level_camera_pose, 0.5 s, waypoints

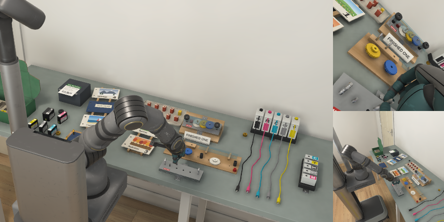R 122 1114 1280, 0 100 0, 51 0 86, 0, tips 15 31 90, 16 45 92, 6 38 53. Base. Camera 1166, 4 56 83, 100 -7 0
R531779570500600500551500586000t500500500i500500500m500500500 B500500500

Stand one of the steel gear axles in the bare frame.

R531780570500600500551500586000t501503498i500496498
